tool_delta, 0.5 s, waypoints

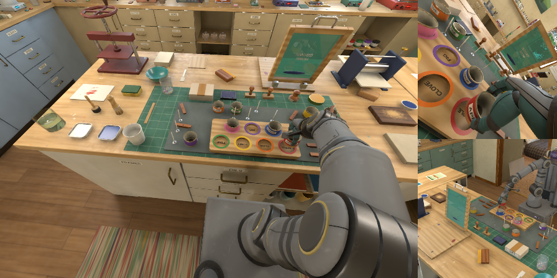R 323 480 353, 12 99 -2, 22 -1 98, 52, tips 13 7 104, 18 71 105, 3 72 105. Base. Head 6 54. Camera 572, 0 81 58, 100 0 0

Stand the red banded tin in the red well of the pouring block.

R500494517501500502485t500505500i500497500m500499500 B500500500
